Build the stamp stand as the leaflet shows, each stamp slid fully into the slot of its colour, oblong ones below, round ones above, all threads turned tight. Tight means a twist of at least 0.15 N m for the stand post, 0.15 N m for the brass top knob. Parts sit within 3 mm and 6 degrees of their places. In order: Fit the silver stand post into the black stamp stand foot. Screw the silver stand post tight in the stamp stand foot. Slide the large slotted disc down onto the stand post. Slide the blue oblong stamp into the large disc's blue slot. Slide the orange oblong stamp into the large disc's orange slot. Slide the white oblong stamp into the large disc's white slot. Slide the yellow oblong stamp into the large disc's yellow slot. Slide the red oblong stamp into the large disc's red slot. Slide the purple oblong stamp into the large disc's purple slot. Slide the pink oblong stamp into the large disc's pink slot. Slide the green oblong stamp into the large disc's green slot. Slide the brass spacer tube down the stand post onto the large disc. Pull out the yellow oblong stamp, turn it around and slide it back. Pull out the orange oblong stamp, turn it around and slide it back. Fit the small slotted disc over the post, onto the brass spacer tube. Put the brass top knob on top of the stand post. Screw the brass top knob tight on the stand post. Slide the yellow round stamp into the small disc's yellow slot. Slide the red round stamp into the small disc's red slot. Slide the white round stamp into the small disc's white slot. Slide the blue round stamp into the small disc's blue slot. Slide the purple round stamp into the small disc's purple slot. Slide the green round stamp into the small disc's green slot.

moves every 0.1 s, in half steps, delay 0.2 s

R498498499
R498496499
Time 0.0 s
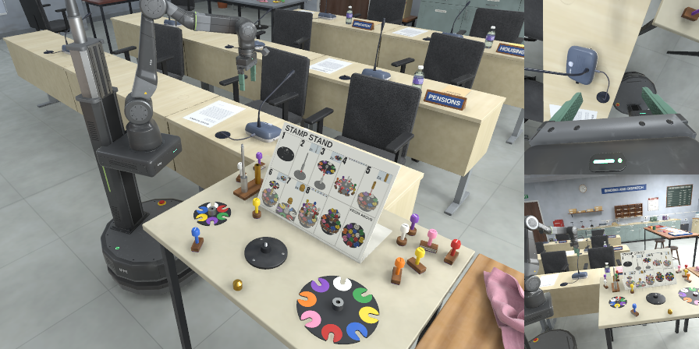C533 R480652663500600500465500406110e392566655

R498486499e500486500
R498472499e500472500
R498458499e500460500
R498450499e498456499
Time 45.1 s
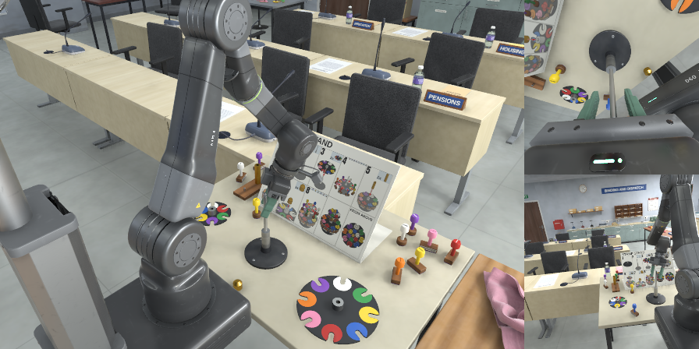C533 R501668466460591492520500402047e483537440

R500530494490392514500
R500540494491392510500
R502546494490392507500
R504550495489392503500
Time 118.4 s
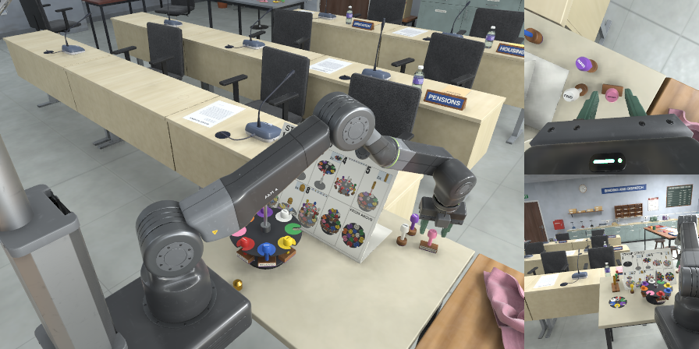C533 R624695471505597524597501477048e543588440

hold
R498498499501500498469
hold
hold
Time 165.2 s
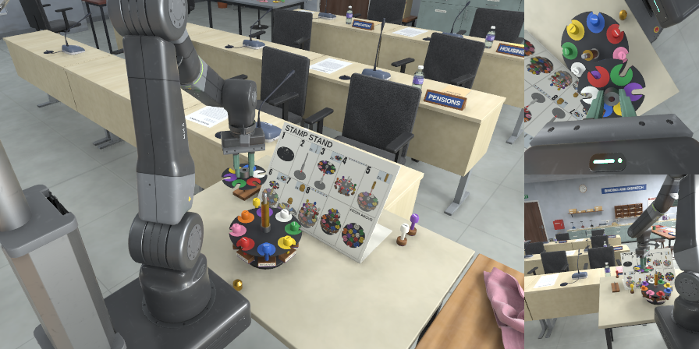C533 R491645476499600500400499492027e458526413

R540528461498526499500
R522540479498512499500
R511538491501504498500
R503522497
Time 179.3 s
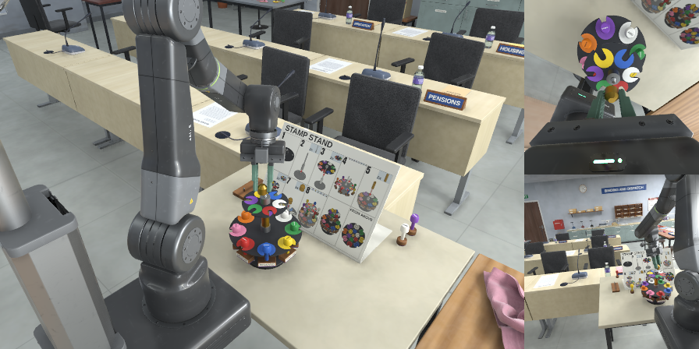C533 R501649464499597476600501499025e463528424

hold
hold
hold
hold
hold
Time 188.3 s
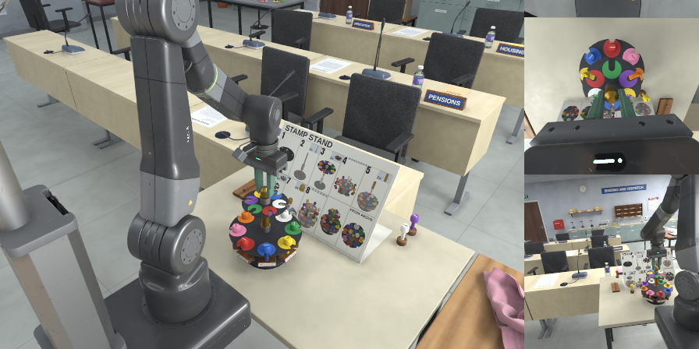C533 R502653466500600499422500563025e462527418

R500500500500608500500
R500500500500620500500
R498500499500622500500
R498500499500622500500
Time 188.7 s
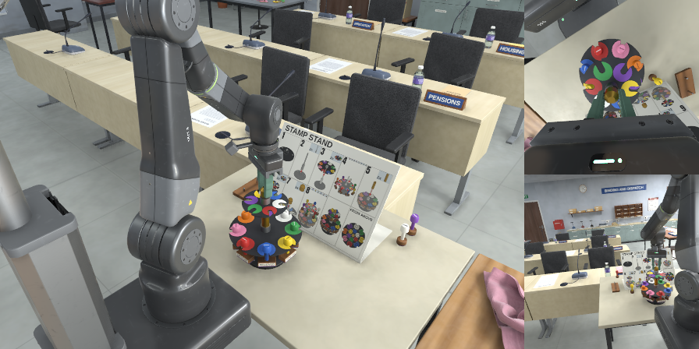C533 R502653466499600500477500597025e462527418

R500500500500622500500
R500500500500624500500
R500500500500624500500
R499500502500622500500
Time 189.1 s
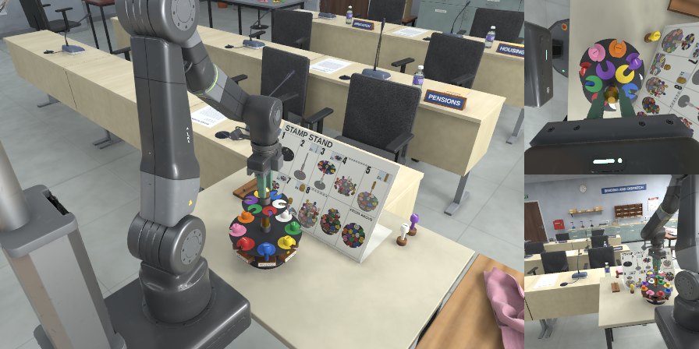C533 R502653466499600500562500579025e462527418

R499500502500622500500
R499500502500622500500
R499500502500622500500
R500500500500622500500
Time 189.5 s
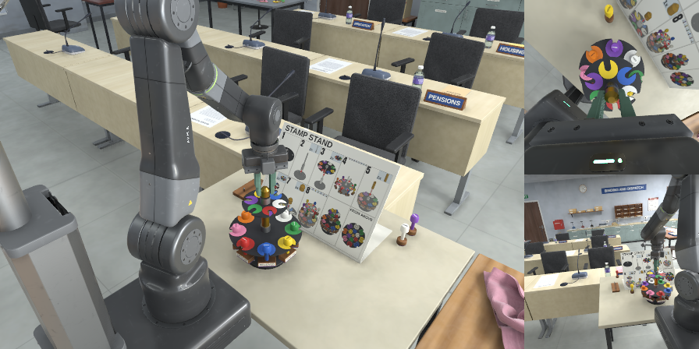C533 R502653466500600500600500500025e462527418

R500500500500622500500
R500500500500622500500
R500500500500622500500
R500500500500624500500
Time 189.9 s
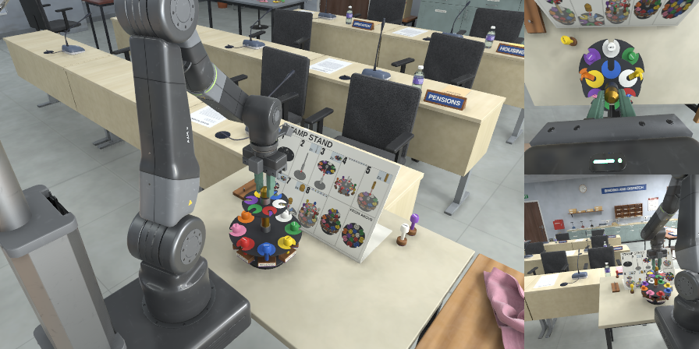C533 R502653466500600500563500422025e462527418

R500500500500624500500
R500500500500622500500
R500500500500622500500
R500500500500622500500
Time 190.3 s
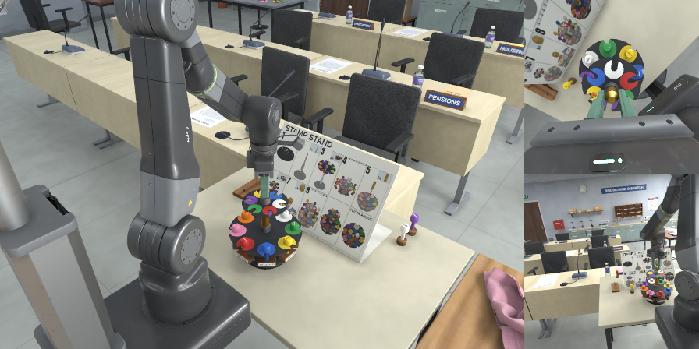C533 R502653466500600500478500402025e462527418

R500500500500622500500
R500500500500622500500
R500500500500618500500
R500500500500598500500
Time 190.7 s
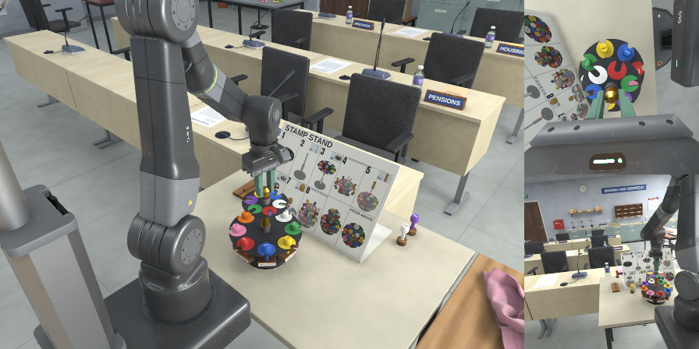C533 R502653466500600500410500456025e462527418

R500500500500572500500
R500500500500540500500
hold
hold
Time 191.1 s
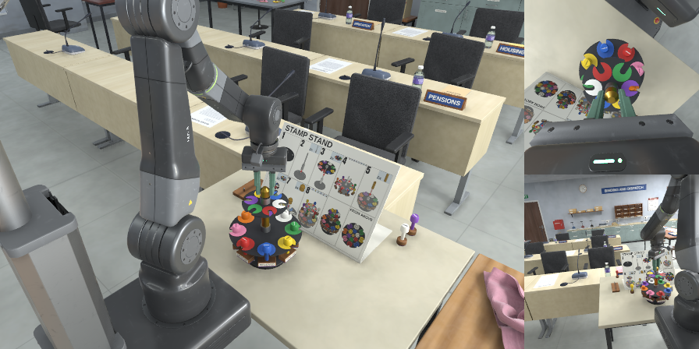C533 R502653466500600499402500519025e462527418

hold
R500500500500500500510
R500500500500500500509
hold
hold
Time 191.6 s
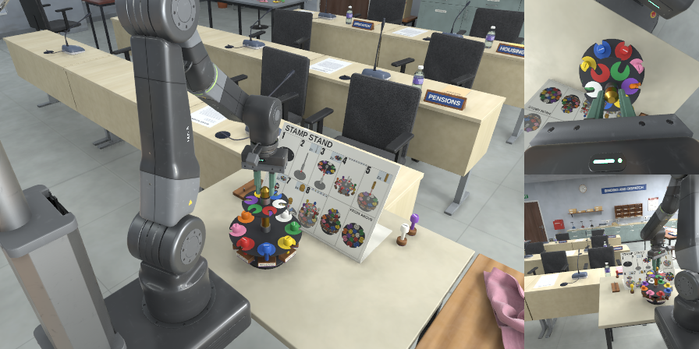C533 R502653466500600499402500521031e462527418

R499498498500486500500
R499498498500462500500
R501500498500432500500
R500500500500402500500
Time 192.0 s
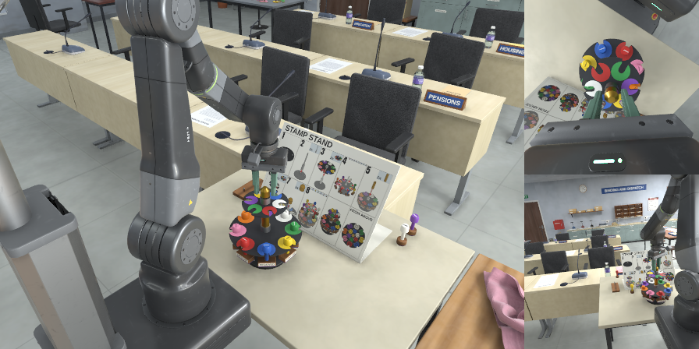C533 R502653466500600499400500509034e462527418

R500500500500384500500
R500500500500378500500
R501500498500378500500
R501500498500378500500
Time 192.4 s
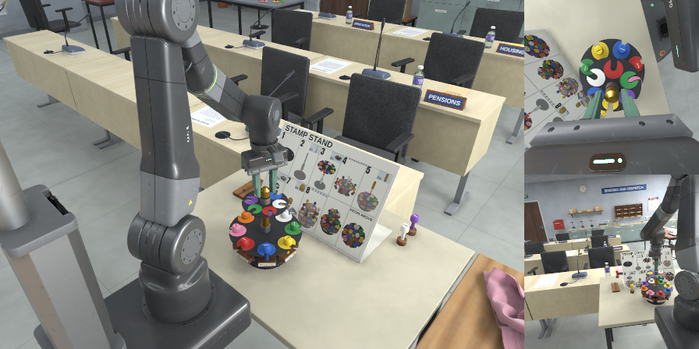C533 R502653466501600500424500435034e462527418

R500498500500378500500
R498498499500378500500
R498500499500378500500
R501500498500378500500
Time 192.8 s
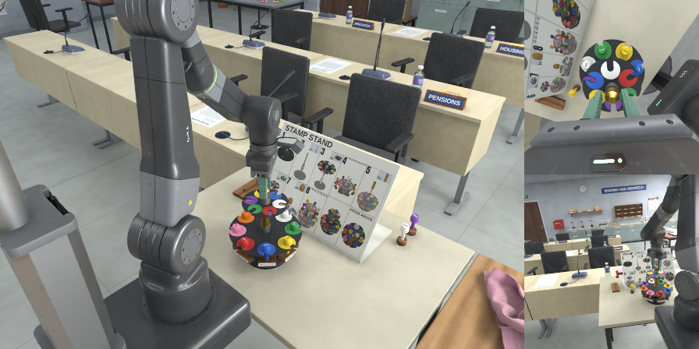C533 R502653466501600500503500400034e462527417

R501500498500378500500
R500500500500378500500
R500500500498378499500
R500500500498376499500
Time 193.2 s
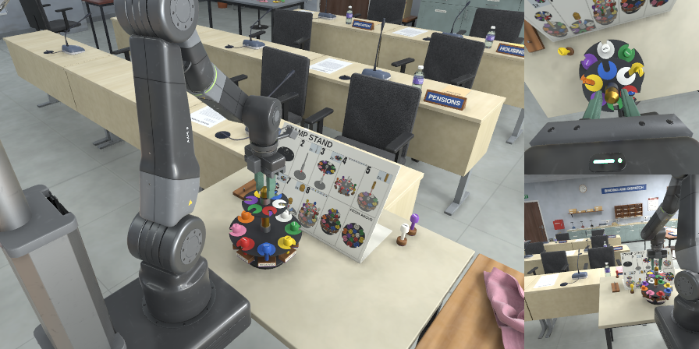C533 R502653466500600501580500440034e462527417

R498498499500376500500
R499498498500378500500
R501500498500378500500
R500500500500378500500
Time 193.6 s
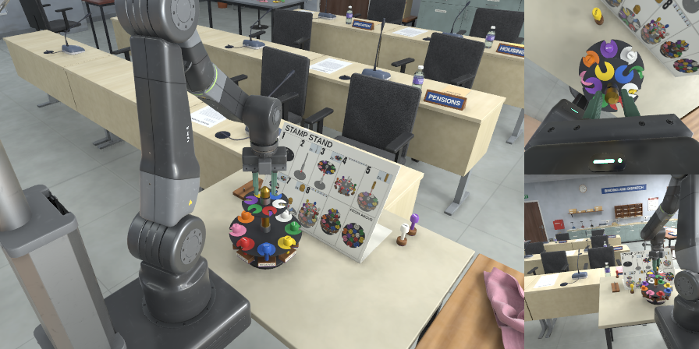C533 R502653466500600500597500526034e462527418

R500500500500378500500
R501498498500378500500
R501500498500378500500
R500500500500378500500
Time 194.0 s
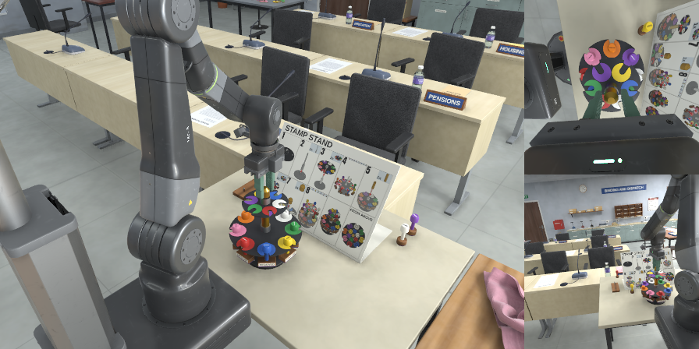C533 R502653466499600500540500592034e462527418

R498500499500378500500
R500498500500378500500
R501498498500390500500
R501500498500414500500
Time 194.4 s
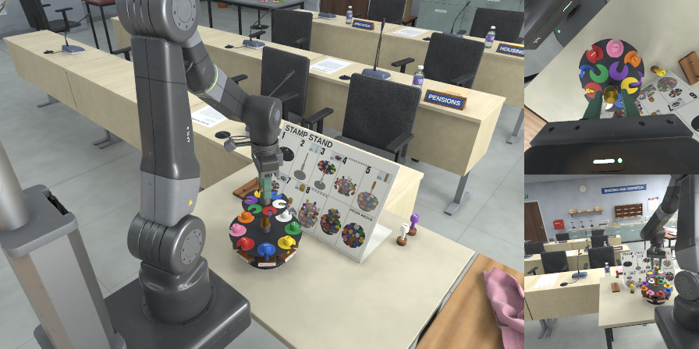C533 R502653466500600499454500589034e462527418

R499500498500446500466
R498500499502476501500
hold
R501500498500500500500
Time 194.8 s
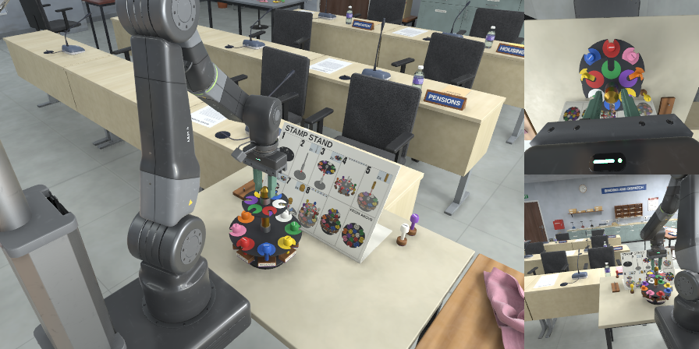C533 R502653466500600500420500560026e462527418

R500500500
hold
R500500500500514500500
R500500500500538500500
R500500500500568500500
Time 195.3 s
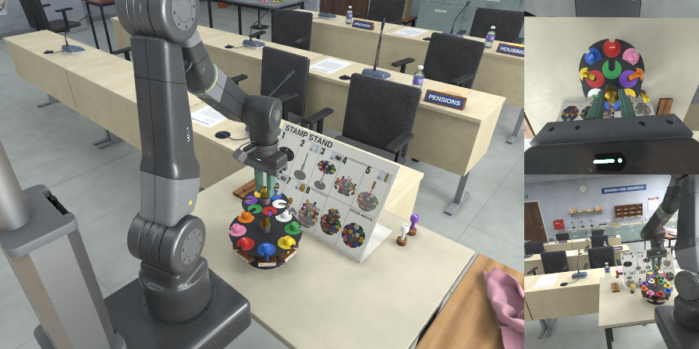C533 R502653466500600500421500561025e462527418

R500500500500598500500
R500500500500616500500
R500500500500622500500
R500500500500622500500
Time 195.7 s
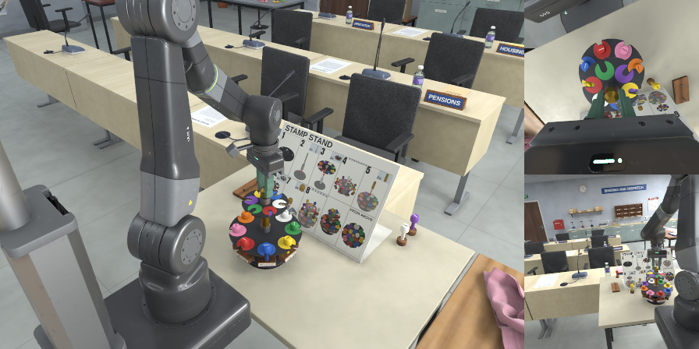C533 R502653466500600500466500594025e462527418

R500500500500622500500
R500500500500622500500
R500500500500622500500
R500500500500622500500
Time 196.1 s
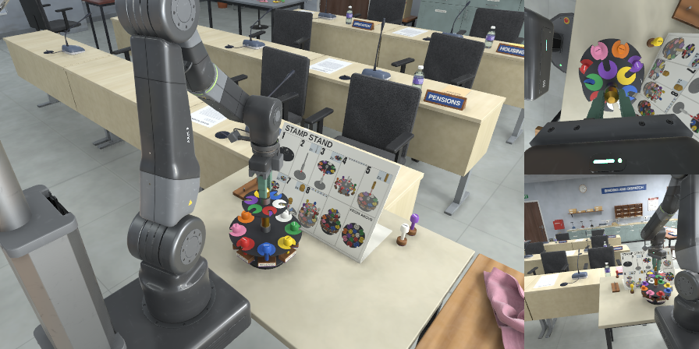C533 R502653466500600500552500585025e462527418

R499500502500624500500
R499500502500624500500
R500500500500622500500
R500500500500622500500
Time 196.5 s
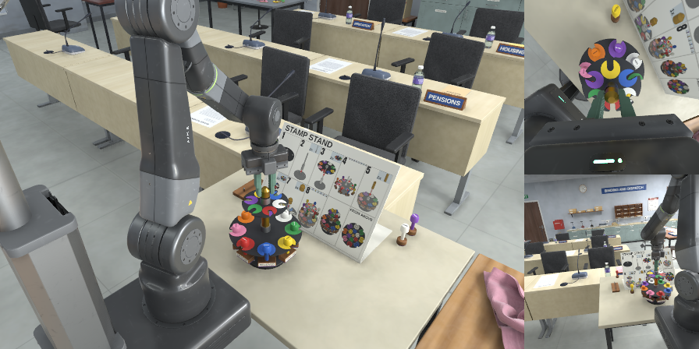C533 R502653466500600500599500512025e462527418

R500500500500622500500
R500500500500622500500
R500500500500622500500
R500500500500624500500
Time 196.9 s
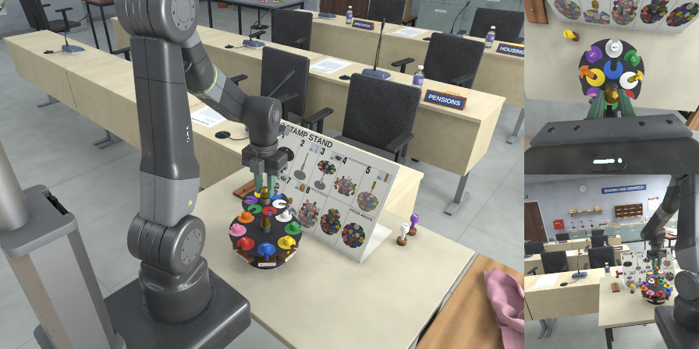C533 R502654466500600500571500430025e462527418

R500500500500624500500
R500500500500622500500
R500500500500622500500
R500500500500622500500
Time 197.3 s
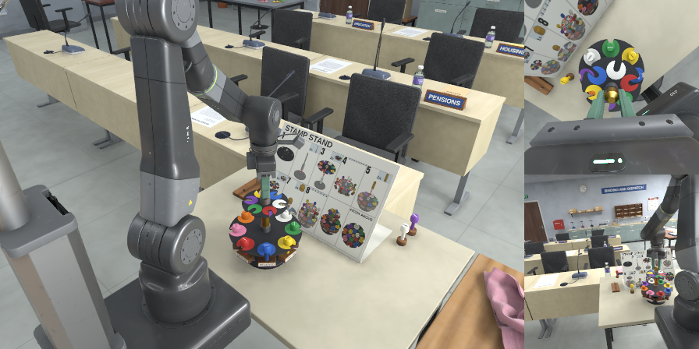C533 R502654466500600500489500401025e462527418

R500500500500622500500
R500500500500622500500
R500500500500622500500
R500500500500610500500
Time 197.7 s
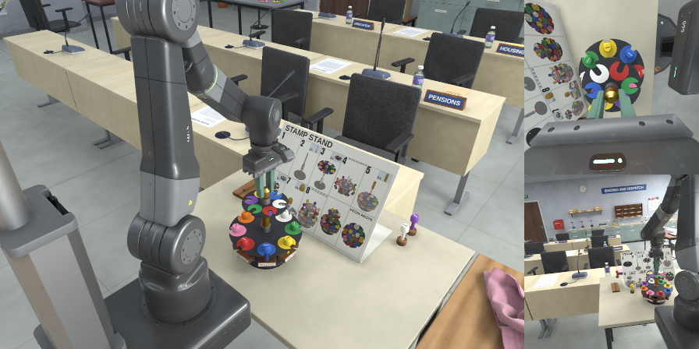C533 R502654466500600499416500446025e462527418

R500500500500586500500
R500500500500554500500
R500500500500524500500
hold
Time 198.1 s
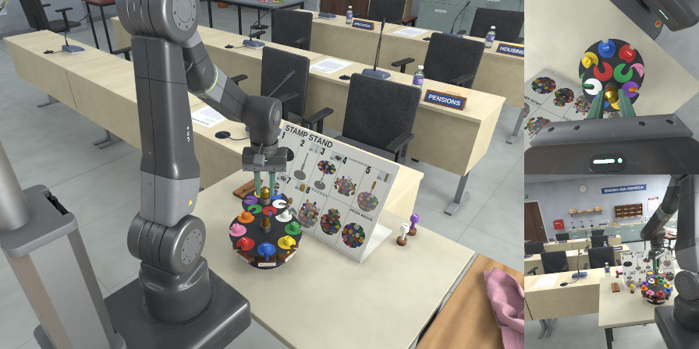C533 R502654466500600500401500515025e462527418

hold
R500500500500500500510
R500500500500500500509
hold
hold
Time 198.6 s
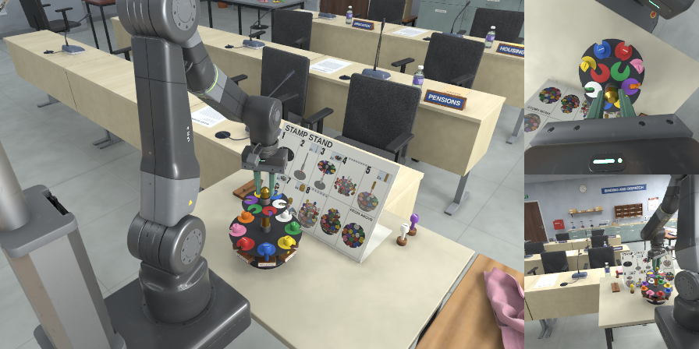C533 R502654466500600499402500521025e462527418

R499498498500496500500
R499498498500476500500
R501500498500448500500
R500500500500416500500
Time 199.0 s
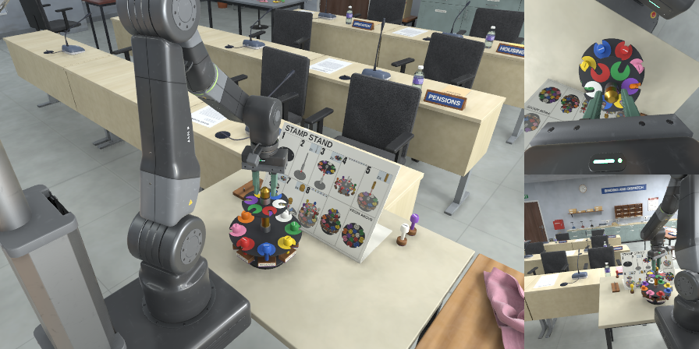C533 R502654466500600499402500518034e462527418

R500500500500392500500
R500500500500380500500
R501500498500378500500
R501500498500378500500
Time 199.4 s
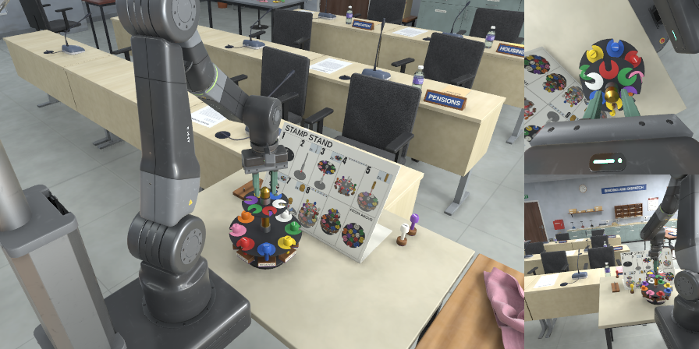C533 R502654466500600499411500454034e462527418

R500498500500378500500
R498498499500378500500
R498500499500378500500
R501500498500376500500
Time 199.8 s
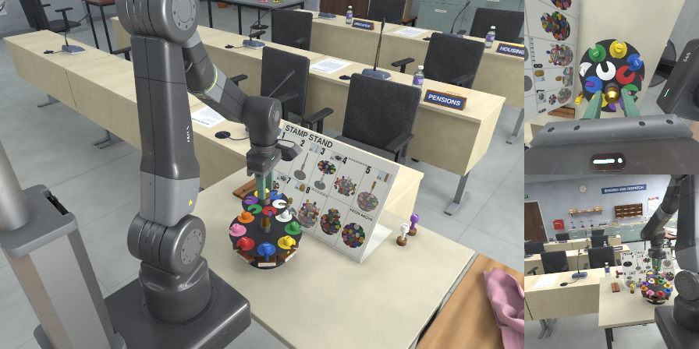C533 R502654466501600500480500402034e462527418

R501500498500376500500
R500500500500378500500
R500500500500378500500
R500500500500378500500
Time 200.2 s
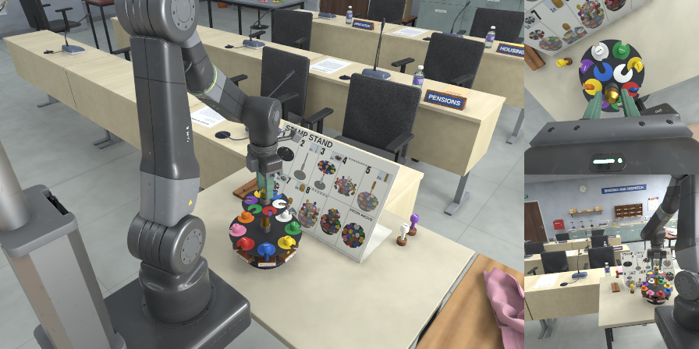C533 R502654466501600501565500424034e462527418

R499498498500378500500
R499498498498378499500
R500500500500378500500
R500500500500378500500
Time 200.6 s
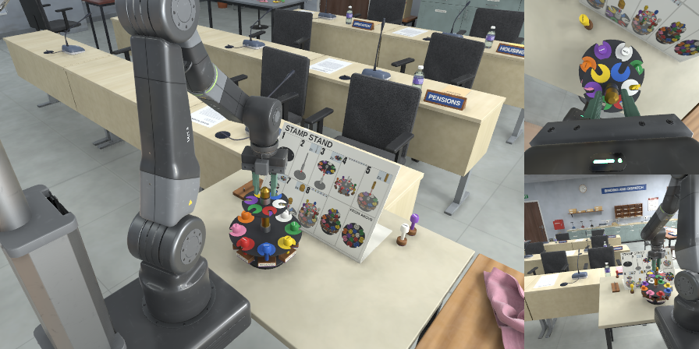C533 R502654466500600501600500503034e462527418

R501500498500378500500
R501500498500378500500
R500500500500378500500
R500498500500376500500
